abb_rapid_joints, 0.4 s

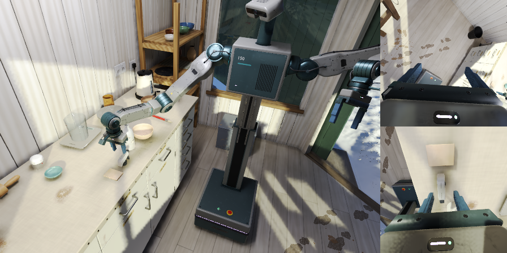R joints 35 35 62 25 -108 -20, 592 -586 113, -14 -2 -99, 5 -100 1, 49. L joints 10 113 134 -81 59 79, 438 382 467, 43 -8 -90, 48 -82 30, 110. Torso joints 938. Camera 1334 56 919, -78 -26 -57, -35 93 5
T_ROB_R: MoveAbsJ [34.7,34.9,61.5,25.2,-107.9,-19.8], vmax, fine, tool0;
T_ROB_R: g_MoveTo 49.3;
T_ROB_L: MoveAbsJ [10.0,113.4,134.3,-80.5,59.5,78.9], vmax, fine, tool0;
T_ROB_L: g_MoveTo 110.0;
Set_torso [938.0];

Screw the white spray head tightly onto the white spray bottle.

T_ROB_R: MoveAbsJ [35.0,34.4,61.4,25.3,-108.3,-18.2], vmax, fine, tool0;
T_ROB_L: MoveAbsJ [10.1,113.2,134.3,-80.6,59.6,78.8], vmax, fine, tool0;
